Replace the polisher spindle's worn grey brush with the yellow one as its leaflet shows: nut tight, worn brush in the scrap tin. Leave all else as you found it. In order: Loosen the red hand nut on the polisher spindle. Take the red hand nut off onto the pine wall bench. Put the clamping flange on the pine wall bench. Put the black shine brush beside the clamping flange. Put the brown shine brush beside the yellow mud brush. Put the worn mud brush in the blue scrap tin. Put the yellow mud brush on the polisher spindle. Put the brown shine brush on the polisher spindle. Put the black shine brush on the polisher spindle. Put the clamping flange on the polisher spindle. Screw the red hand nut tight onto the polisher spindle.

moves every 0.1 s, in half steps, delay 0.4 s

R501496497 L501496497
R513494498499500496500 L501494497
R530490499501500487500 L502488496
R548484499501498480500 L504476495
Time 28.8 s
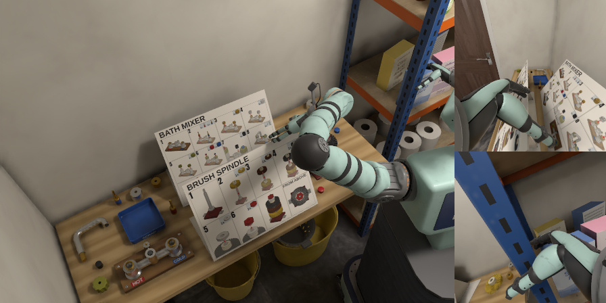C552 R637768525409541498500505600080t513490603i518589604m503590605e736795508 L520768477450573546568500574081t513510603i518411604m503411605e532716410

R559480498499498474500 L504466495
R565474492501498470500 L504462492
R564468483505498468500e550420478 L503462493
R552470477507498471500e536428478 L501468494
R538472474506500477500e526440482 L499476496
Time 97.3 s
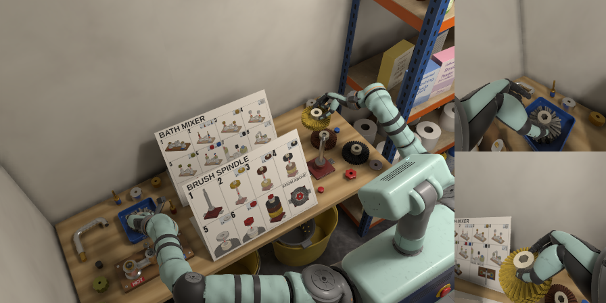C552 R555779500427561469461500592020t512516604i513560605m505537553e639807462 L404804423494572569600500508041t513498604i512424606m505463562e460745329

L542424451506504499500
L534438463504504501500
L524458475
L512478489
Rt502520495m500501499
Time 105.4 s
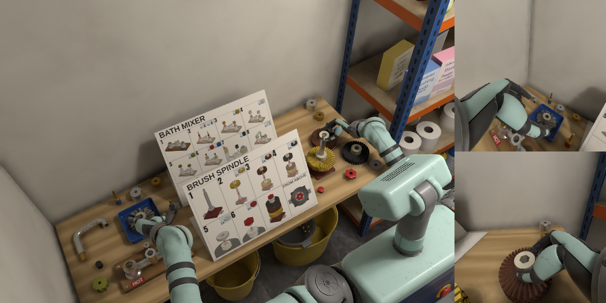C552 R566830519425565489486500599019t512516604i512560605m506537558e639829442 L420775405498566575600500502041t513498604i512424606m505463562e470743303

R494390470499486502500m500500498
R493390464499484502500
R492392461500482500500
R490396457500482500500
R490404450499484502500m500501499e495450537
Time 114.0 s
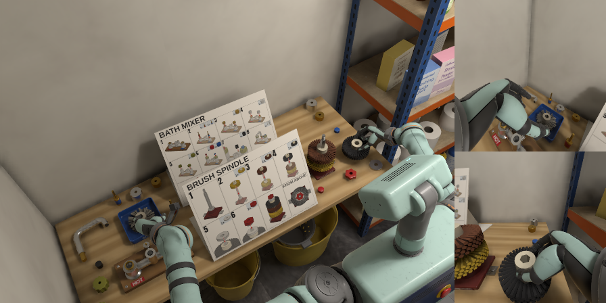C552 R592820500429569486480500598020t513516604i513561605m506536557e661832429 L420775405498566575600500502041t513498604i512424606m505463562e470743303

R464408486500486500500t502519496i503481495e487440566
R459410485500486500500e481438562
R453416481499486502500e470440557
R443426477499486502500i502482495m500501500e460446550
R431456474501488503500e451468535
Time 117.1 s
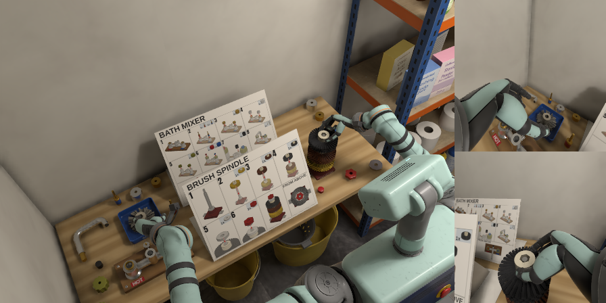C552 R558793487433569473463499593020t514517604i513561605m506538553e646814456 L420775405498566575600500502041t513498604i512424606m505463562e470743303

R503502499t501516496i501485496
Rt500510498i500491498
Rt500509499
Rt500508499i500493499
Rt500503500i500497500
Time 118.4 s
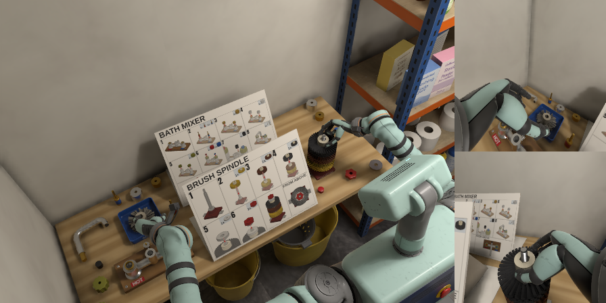C552 R558799488433569473462499593024t514514604i513563605m506538553e646819452 L420775405498566575600500502041t513498604i512424606m505463562e470743303

R579510511500504500500t499497500i499503500m500500505e549510473
R584528503500508500500e556524455
R583546495500510500500m500499503
R580552491500512500500m500499502
R579554490498512499500
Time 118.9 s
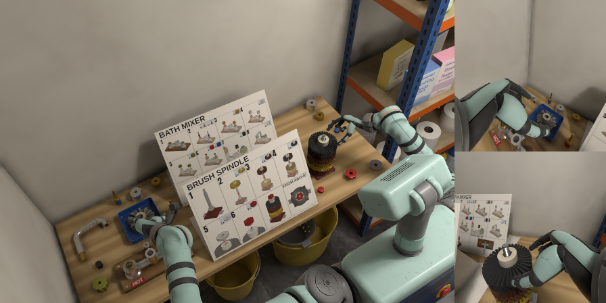C552 R570798491433569474464499593042t513502604i513576606m506538558e654817451 L420775405498566575600500502041t513498604i512424606m505463562e470743303

R579554490498510499500e536530423
R578554491500510500500
R578554491500512500500
R579554490500512500500
R578552491500510500500e516516429
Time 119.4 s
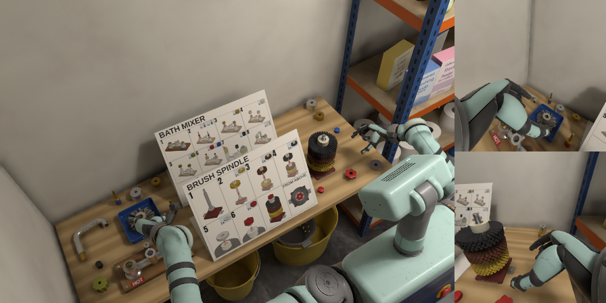C552 R594813490430569481474500597041t513502604i512576606m506536562e671827430 L420775405498566575600500502041t513498604i512424606m505463562e470743303

R573550491498510499500e510514437
R558540493498508499500
R541528496501506498500
R521512497
R507502497
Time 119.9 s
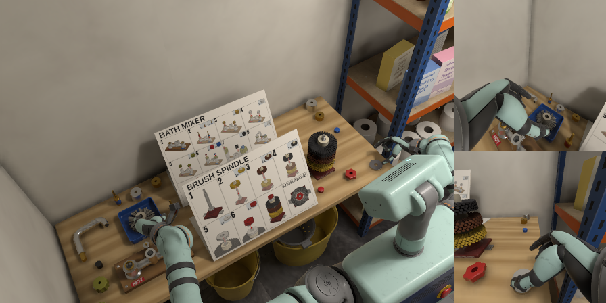C552 R613826488428569488483499599041t513502604i512576606m506536562e676831413 L420775405498566575600500502041t513498604i512424606m505463562e470743303

hold
R503498499
hold
R501498498
hold
hold
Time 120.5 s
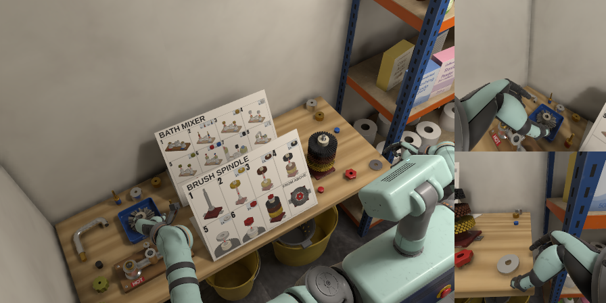C552 R621832488429569491487499599041t513502604i512576606m506536562e677833405 L420775405498566575600500502041t513498604i512424606m505463562e470743303

hold
R501498498
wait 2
R481510497
R460520495497500501500
R456522495
R461518493500500500500e466518497
R476510496e475512498
R492504497
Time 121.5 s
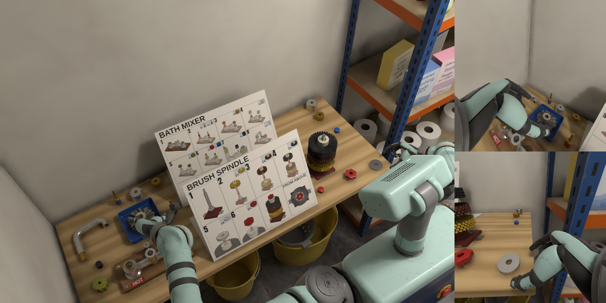C552 R619833487429569491487499599041t513502604i512576606m506536562e676833405 L420775405498566575600500502041t513498604i512424606m505463562e470743303

hold
R501500498t500501500
Rt500506500i501494500m500500499
Rt500512500i501488500m500500497
Rt500515500i501485500
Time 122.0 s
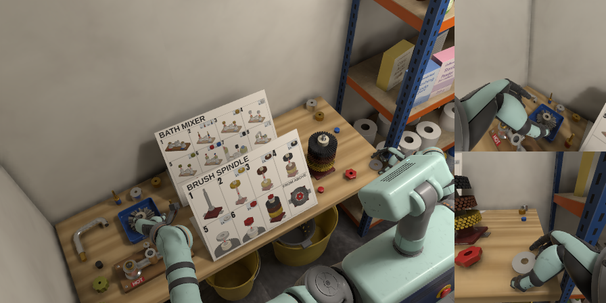C552 R610837486429569490487500599041t513502604i512576606m506536562e670837404 L420775405498566575600500502041t513498604i512424606m505463562e470743303

Rt499509500i500492500m500500497
Rt499509499i500492499m500500497
R503498499t500515497i501485497
R503496499t500517497i501483497m500500497
R501498498t500520496i501480496
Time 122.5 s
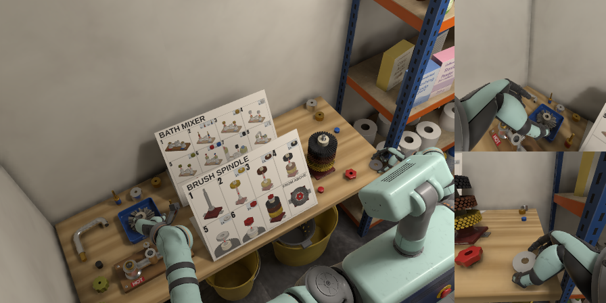C552 R610838486429569490487500599029t514511605i514568606m506536560e670837404 L420775405498566575600500502041t513498604i512424606m505463562e470743303

R500498500m500500497
Rt501520496
R500500500t501517497i501483497
Rt501511498i501489498m500501498
R501500498t500510499i500491499
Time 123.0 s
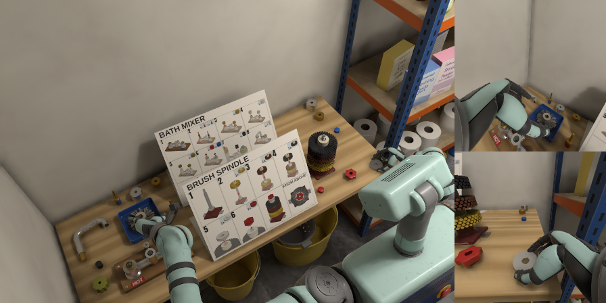C552 R610838486429569490487500599025t514513604i514566605m506537556e670837404 L420775405498566575600500502041t513498604i512424606m505463562e470743303

Rt500512498i501488498
Rt500515498i501486498
R500496500t501518497i502483497
R498478499t501520496i502482496
R496454499500498500500t501517497i501483497
R484430499500494500500t500511498i500489498e516482549
R468416501500490500500t501513498i501487498e512476568
R454412501500488500500t501515497i502485497e508468582
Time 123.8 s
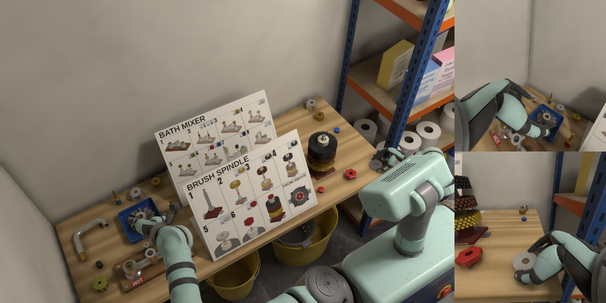C552 R610837486429569490487500599025t513513604i513565605m506538553e670836405 L420775405498566575600500502041t513498604i512424606m505463562e470743303

R444412501500486500500t501517497i502483497e500462591
R437416501499484502500t502519496i502481496e489460593
R432420501501484503500t502520496e478458591
R430424501502484501500e468456589
R427428502500486500500e458454585
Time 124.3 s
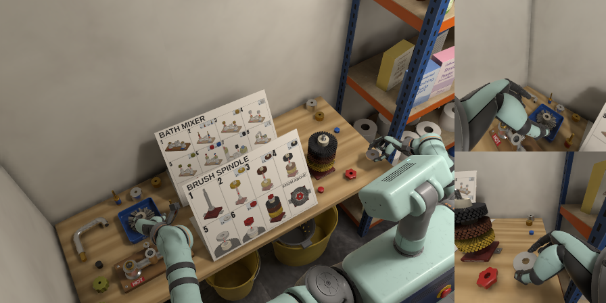C552 R603819486430570486480500598026t513513604i513566605m506538553e673831419 L420775405498566575600500502041t513498604i512424606m505463562e470743303

R422430501499486502500e449452581
R421434500501486503500e441454571
R418444501501486503500e433460561
R419454499501488503500e429468549
R431476500502494501500e438484529
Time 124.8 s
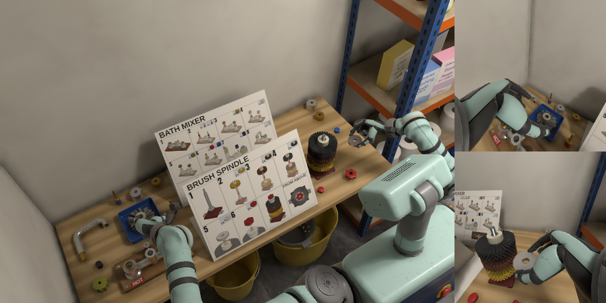C552 R583798487433570476467501594025t513514604i513565605m506538553e666818445 L420775405498567575600500502041t513498604i512424606m505463562e470743303

R450496500500498500500e452498511
R473502497
Rt501517497i501483497
Rt501511499i501489499
Rt501509499i500491499
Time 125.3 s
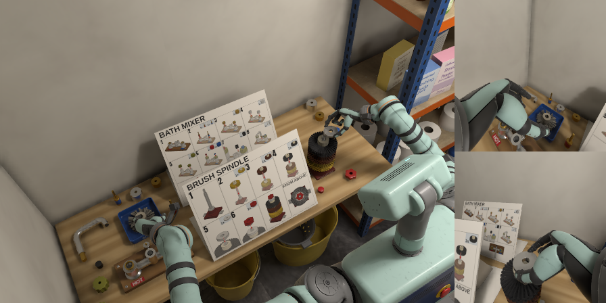C552 R562786487436570469457501590025t513514604i513565605m506538553e650808460 L420775405498567575600500502041t513498604i512424606m505463562e470743303

R502498501502500501500i501491499
hold
R503498499
R503500499
R503508499
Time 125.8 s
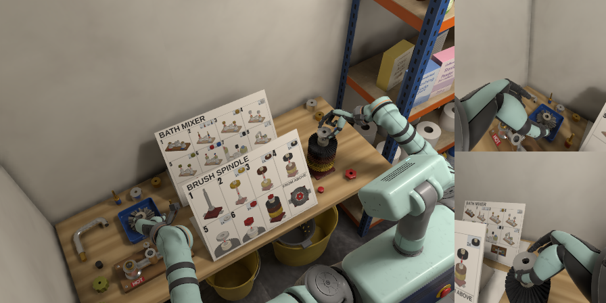C552 R558787487436570468456501590026t513513605i513566606m506538553e646808460 L420775405498566575600500502041t513498604i512424606m505463562e470743303

R503516499
R503518499
R503518499
R503520499
R501518498
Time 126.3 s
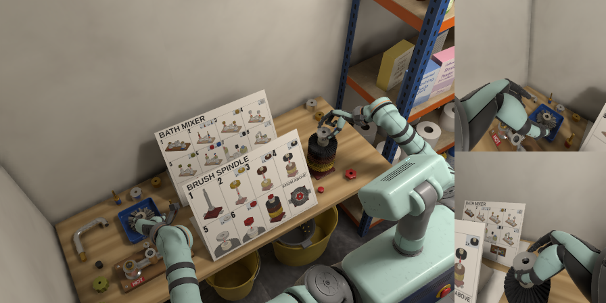C552 R558788487435570469456500590026t513513605i513566606m506538553e646810459 L420775405498566575600500502041t513498604i512424606m505463562e470743303

R501512498
hold
R503500499
hold
hold
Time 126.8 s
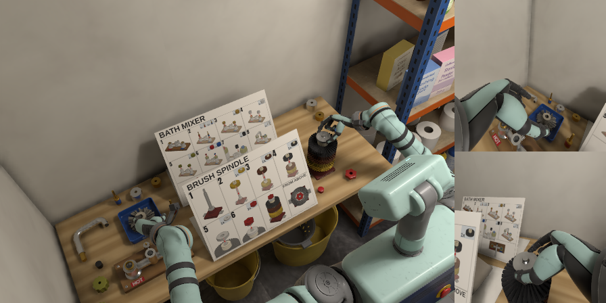C552 R558794487435569468456500590026t513513605i513566605m506538553e647814456 L420775405498566575600500502041t513498604i512424606m505463562e470743303

R503496499t500505500i500495500
Rt499500500i499500500
Rt500499500i500501500
Rt500499500i500502500
R511496502t500498500i500502500
R520492506t500497500i500503500
R530488513t500492500i500507500m500499504
R541488515t500493500i500506500m500500505e519494500
R554496509503502492500m500500506e533490498
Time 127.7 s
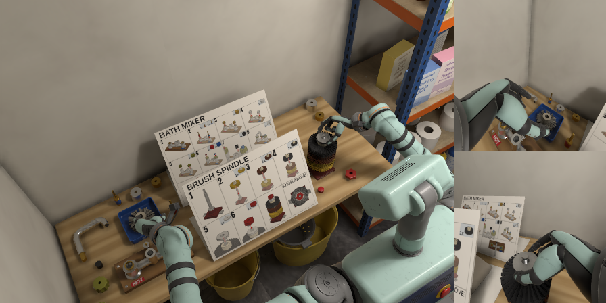C552 R558794487435570469456500590029t513511605i513568606m506538553e647814456 L420775405498566575600500502041t513498604i512424606m505463562e470743303

R563506499508504481500t499499500m500500505e548484496
R558520485510504473500m500500505
R544534474510506471500
R533542472511506469500
R529546474512506467500
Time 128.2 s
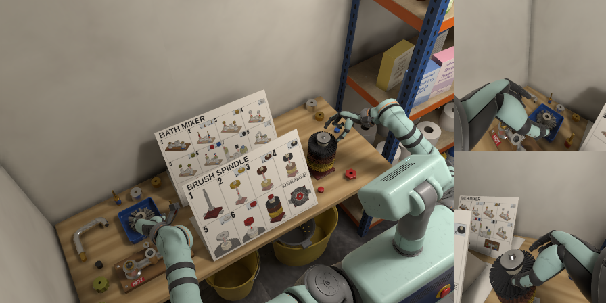C552 R567793490437571470457500590039t513504605i513574606m506537557e654812456 L420775405498566575600500502041t513498604i512424606m505463562e470743303

R528548475512506467500e519492496
R527550477512506467500e512496496
R525552476512506467500e508496498
R524552478512508467500e506496499
R523552479511508469500
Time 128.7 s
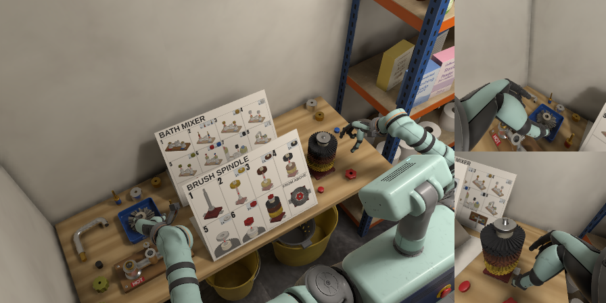C552 R580805484460590483463501593039t512504605i513575606m506537562e666808454 L420775405498566575600500502041t513498604i512424606m505463562e470743303

R522550481510506471500
R517542485508504477500
R512528489507502483500
R507514493504502491500
hold
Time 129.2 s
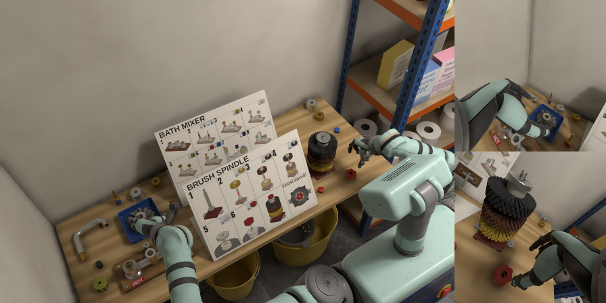C552 R588821479488599496470500595039t512504605i513575606m506537562e668808453 L420775405498566575600500502041t513498604i512424606m505463562e470743303

hold
hold
R487512491498500499500
R474528485
R477532487
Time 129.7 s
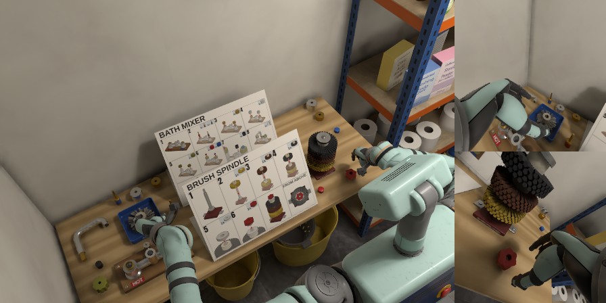C552 R590826477499600500472499596039t512504605i513575606m506537562e667808453 L420775405498566575600500502041t513498604i512424606m505463562e470743303

R486530493500500500500
R495520497
R501508496500500500500
hold
hold
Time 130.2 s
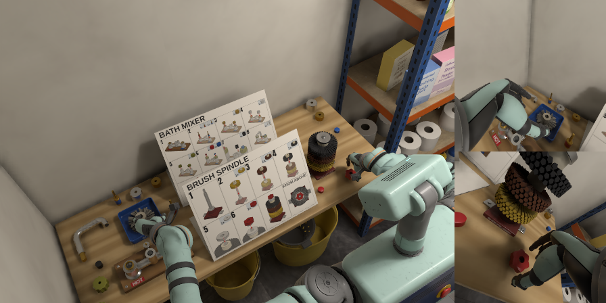C552 R585833475500600500472500596039t512504605i513575606m506537562e663812452 L420775405498567575600500502041t513498604i512424606m505463562e470743303

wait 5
R501498503t500503500i500497500
R499498504
hold
Rt500503500i500497500
Ri500497500
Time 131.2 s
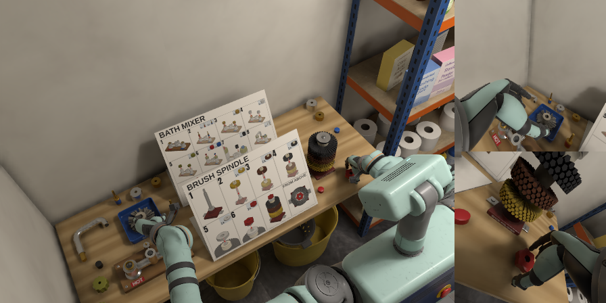C552 R585835475500600500472500596039t512504605i513575606m506537562e663814451 L420775405498566575600500502041t513498604i512424606m505463562e470743303

Ri500496500
Rt500503500i500496500
Ri500496500
Rt500503500i500495500
R501498498t500504500i500495500
Rt500504500i500494500
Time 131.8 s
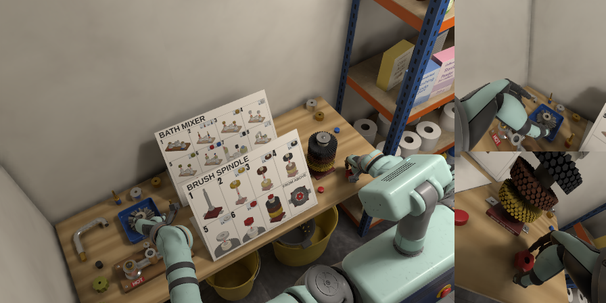C552 R584835475500600500472500596032t512508605i513569606m506537562e662814451 L420775405498566575600500502041t513498604i512424606m505463562e470743303

R503498499t500504500i500494500
Rt500504500i500493500
Rt500503499i500496499
Rt501511498i501489497m500499499
Rt501518496i502483495m500500497
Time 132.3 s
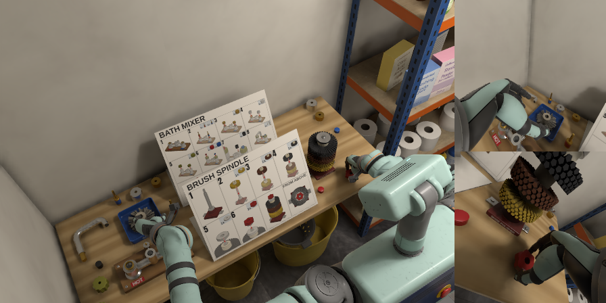C552 R584835475500600500472500596024t512513605i513562606m506537562e662814451 L420775405498566575600500502041t513498604i512424606m505463562e470743303

R501494498t502520495i503481494
R503476499t501521495i503481494m500500497
R503454502499496502500i503480494m500500497
R504438508500482500500
R507432514500472500500m500500497
R508432517500466500500
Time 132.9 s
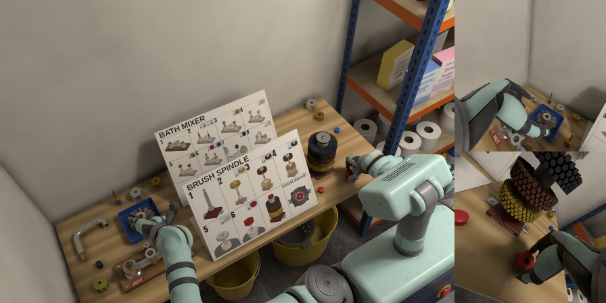C552 R584834475500600500472501596020t513515604i513559605m506537559e662814451 L420775405498566575600500502041t513498604i512424606m505463562e470743303

R507436519500464500500e513474513
R503440517501464503500m500500498
R500442514499464502500
R497442515500466500500
R494444513500466500500m500501498
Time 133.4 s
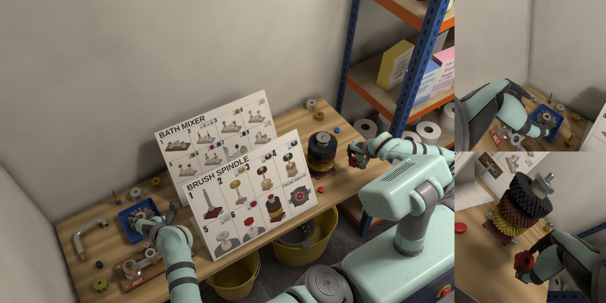C552 R585818479500600500452501587020t512515604i512559605m506537556e665805456 L420775405498566575600500502041t513498604i512424606m505463562e470743303

R491446511500464500500e479484517
R486448510502464501500
R480452508501464503500
R477454506499464502500
R473454504500466500500
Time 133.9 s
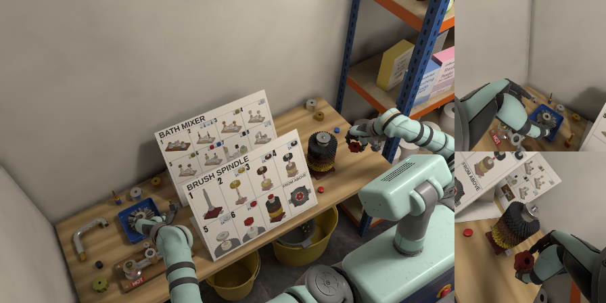C552 R584803483500600499425501566020t512515604i512559605m506537553e665797460 L420775405498566575600500502041t513498604i512424606m505463562e470743303

R470458502500466500500
R462462499500464500500e446484520
R453466498502464501500e437486519
R445470497502466501500e431486517
R441478499500470500500e427488512
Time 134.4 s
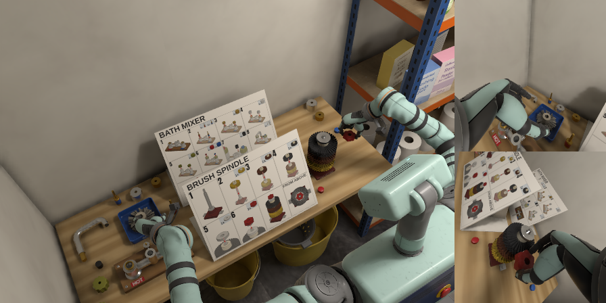C552 R577790485500600499407500537021t512515604i512559605m506538552e657792466 L420775405498566575600500502041t513498604i512424606m505463562e470743303

R443490506500480500500
R454502508502490501500
R477504506
R496500502
hold
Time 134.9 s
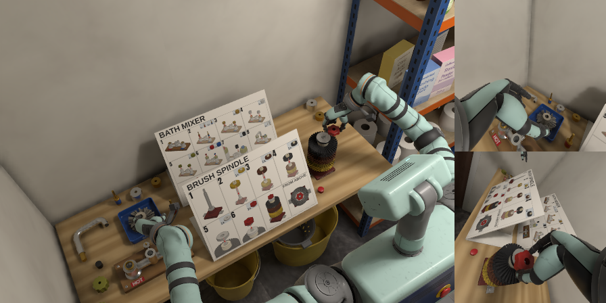C552 R562783486501600499400501506021t512515604i512559605m506538552e640787471 L420775405498566575600500502041t513498604i512424606m505463562e470743303

hold
R501502498499500502500
R498508499
R500512500501500503500
R503512499
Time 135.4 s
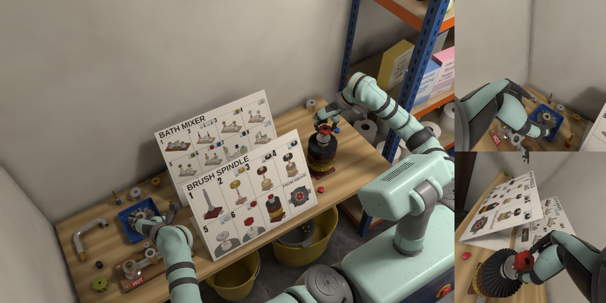C552 R557784487501600500400501504021t512515604i512559605m506538552e633787471 L420775405498566575600500502041t513498604i512424606m505463562e470743303

R504512498
R504512498500502500500
R503506499500516500500
R501500498500534500500
R501500498498560499500e512498501
